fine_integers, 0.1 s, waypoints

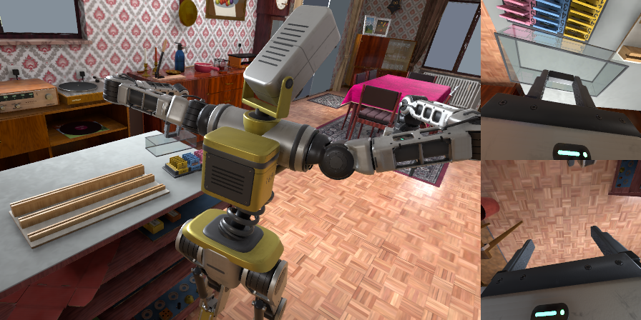R 350 -356 270, 0 0 -100, 0 100 0, 110. L 306 536 149, 8 25 -96, -95 32 0, 48. Base. Camera -694 -304 684, 81 39 -44, 48 -87 10
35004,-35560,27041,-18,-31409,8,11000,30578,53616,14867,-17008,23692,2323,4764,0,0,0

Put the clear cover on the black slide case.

34991,-35570,27043,-18,-31413,2,11000,31063,50768,14823,-17373,23481,2294,3781,1,4,2
